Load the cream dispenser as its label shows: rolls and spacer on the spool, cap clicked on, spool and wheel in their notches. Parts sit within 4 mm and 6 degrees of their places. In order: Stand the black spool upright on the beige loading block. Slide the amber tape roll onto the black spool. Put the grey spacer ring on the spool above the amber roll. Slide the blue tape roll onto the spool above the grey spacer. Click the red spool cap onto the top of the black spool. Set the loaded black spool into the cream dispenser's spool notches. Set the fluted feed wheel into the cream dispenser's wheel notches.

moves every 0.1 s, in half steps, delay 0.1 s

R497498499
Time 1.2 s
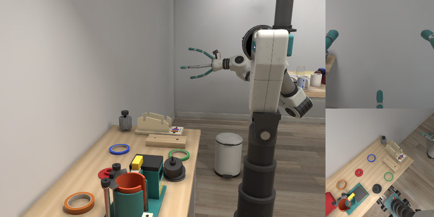C517 R535552644409507542542499591175t500404700i583548700m417548700e655587555

R497500497
R497508497e497512503
R499520496e496524501
R499534498e494538502
R499546498e494548500
R497558499e491556497
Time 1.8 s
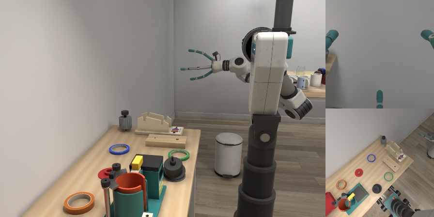C517 R535555643409507541542499591175t500404700i583548700m417548700e654590554

R497562499e490560495
R497562499e490560495
R499558498e493558498
R499556498e494558500
R499554498e494558502
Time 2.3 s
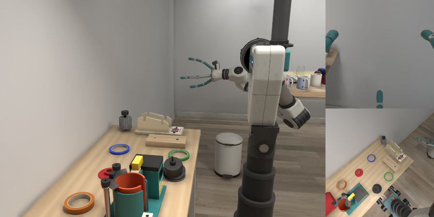C517 R535567644409507541541499591175t500404700i583548700m417548700e653601553

R497556499499500498500e494558502
R497556497e494556500
R497554497e494554500
R497554497e492556496
R497552499e493554498
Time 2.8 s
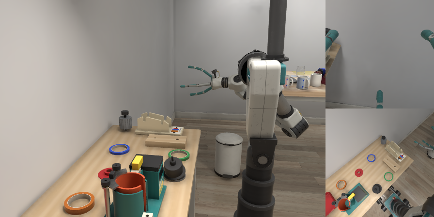C517 R535579644409508541542499591175t500404700i583548700m417548700e652613552

R497554499e491554497
R499552498e491552497
R499552498e490554495
R499550498e490554495
R499552498e487556494
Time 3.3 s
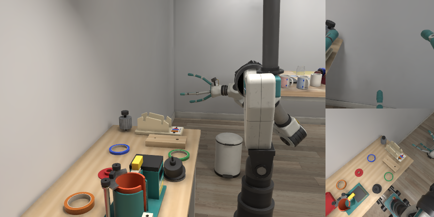C517 R534590644409508541541499591175t500404700i583548700m417548700e651623551

R499552498e487556494
R499554498e485556492
R499552498e485554492
R499548498e483554493
R501542497e486552494
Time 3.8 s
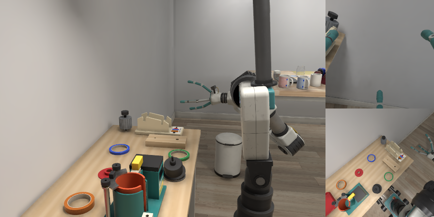C517 R534601644409508541541499591175t500404700i583548700m417548700e649634549

R501534497e487548498
R501524497e489538499
R499510496501500502500e490526501
R501502497
hold
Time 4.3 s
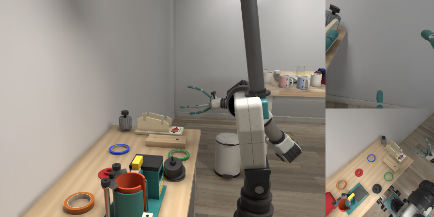C517 R534608644409508541542499591175t500404700i583548700m417548700e647643548

hold
hold
hold
B495502500
B484506500
R503496495 B469511500
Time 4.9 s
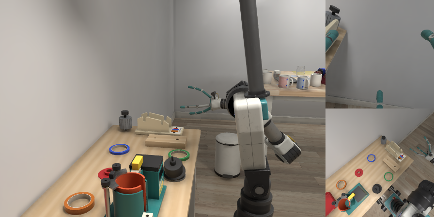C517 R535608644409507542542499591175t500404700i583548700m417548700e647643548

B457516501
B449519501
B447520500
B450519500
B459515500
